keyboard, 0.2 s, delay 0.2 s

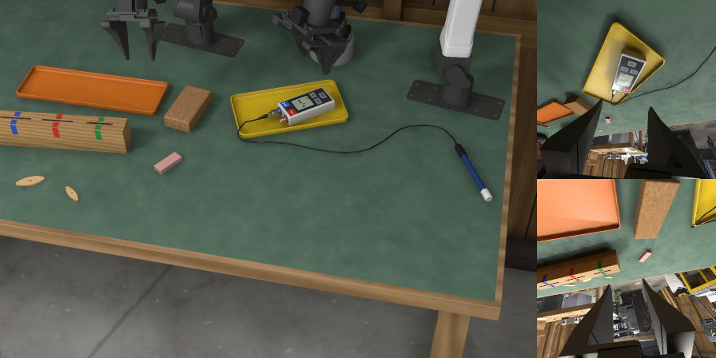R -294 1087 1396, -4 82 -57, 99 -5 -14, 50. L 56 1122 1405, -32 92 -25, 56 -3 -83, 73. Camera 1250, -3 72 69, 100 4 0

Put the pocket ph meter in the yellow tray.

esc
